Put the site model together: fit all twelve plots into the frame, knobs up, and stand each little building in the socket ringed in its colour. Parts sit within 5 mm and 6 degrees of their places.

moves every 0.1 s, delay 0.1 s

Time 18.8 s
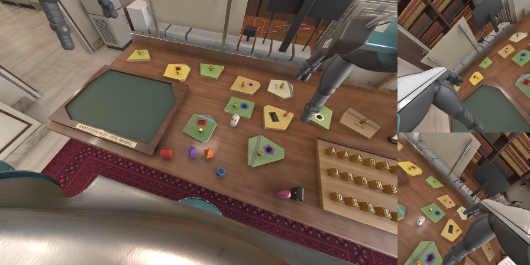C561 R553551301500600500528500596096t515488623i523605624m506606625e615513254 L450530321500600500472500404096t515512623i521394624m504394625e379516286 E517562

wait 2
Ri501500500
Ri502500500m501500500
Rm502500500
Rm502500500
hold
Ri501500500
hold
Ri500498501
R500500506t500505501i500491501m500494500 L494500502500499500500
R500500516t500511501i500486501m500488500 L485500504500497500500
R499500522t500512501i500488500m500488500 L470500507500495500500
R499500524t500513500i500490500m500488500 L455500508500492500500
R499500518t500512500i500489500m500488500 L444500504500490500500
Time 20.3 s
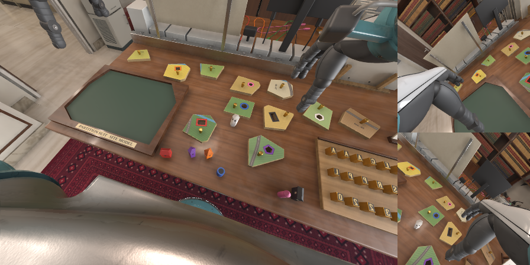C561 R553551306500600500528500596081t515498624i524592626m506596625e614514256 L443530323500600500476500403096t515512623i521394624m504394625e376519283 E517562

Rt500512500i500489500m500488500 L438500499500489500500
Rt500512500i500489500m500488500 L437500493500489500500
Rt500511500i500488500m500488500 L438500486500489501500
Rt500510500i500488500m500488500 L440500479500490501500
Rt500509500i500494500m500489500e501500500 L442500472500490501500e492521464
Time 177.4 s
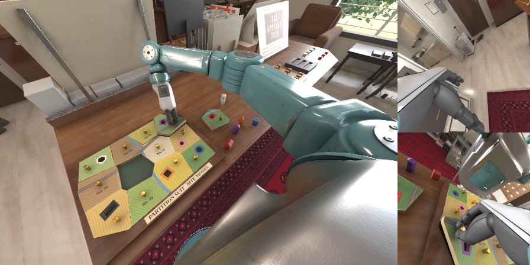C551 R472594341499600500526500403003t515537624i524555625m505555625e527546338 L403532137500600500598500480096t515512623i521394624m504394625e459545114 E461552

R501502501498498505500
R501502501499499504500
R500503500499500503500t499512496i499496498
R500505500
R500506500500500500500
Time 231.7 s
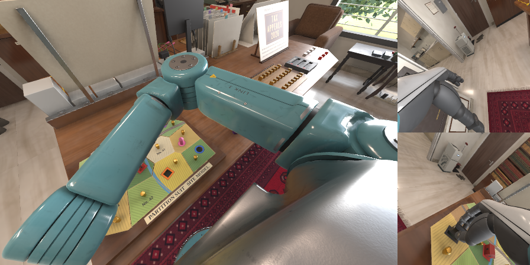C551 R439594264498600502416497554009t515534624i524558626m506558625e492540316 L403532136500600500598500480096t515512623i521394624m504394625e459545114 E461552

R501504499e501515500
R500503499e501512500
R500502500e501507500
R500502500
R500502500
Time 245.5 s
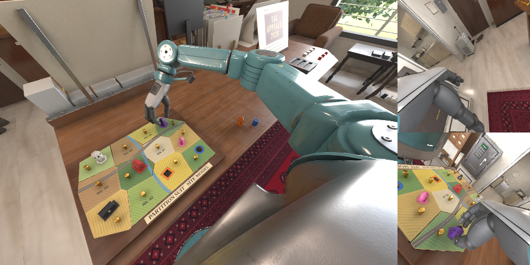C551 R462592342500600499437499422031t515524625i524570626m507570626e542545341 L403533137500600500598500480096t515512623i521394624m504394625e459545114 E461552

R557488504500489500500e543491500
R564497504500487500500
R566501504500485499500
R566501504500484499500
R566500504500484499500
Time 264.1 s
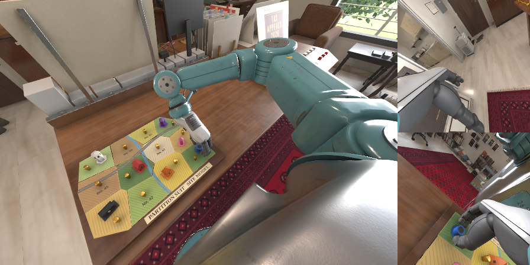C551 R499597313502600502567500426031t515524624i524570626m507570625e546540342 L403532137500600500598500480096t515512623i521394624m504394625e458545114 E461552

R497463505499512501500e509482500
R495454509499517501500e511477499
R492451512499520501500e510477498
R490451515499521500500
R489453518499520500500
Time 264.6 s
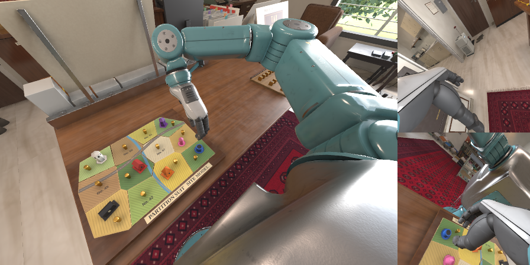C551 R496576317500600501544500410031t515524624i524570626m507570625e550531342 L403533137500600500598500480096t515512623i521394624m504394625e458546114 E461552

R489460518500516501500
R491470515500510501500
R494481510500506500500
R497492505
hold
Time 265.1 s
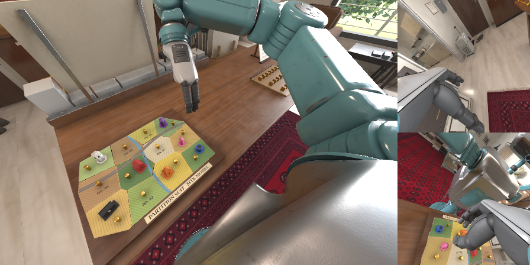C551 R492559324500600500523500403031t515524624i524570626m507570625e550524341 L403533137500600500598500480096t515512623i521394624m504394625e458546114 E461552

hold
hold
R500500500
hold
hold
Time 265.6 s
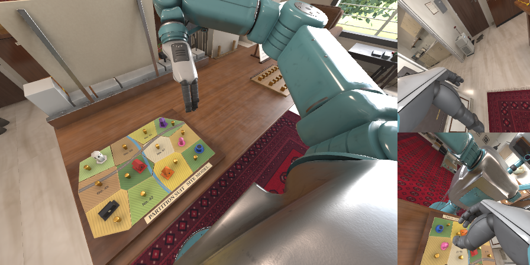C551 R491559324500600500523500403031t515524624i524570626m507570625e550524341 L403533137500600500598500480096t515512623i521394624m504394625e458546114 E461552

hold
hold
hold
hold
hold
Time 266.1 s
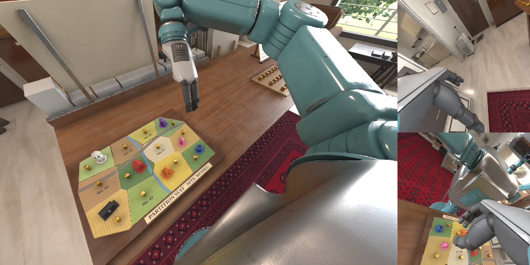C551 R491559324500600500523500403031t515524624i524570626m507570625e550524341 L403533137500600500598500480096t515512623i521394624m504394625e458546114 E461552

done
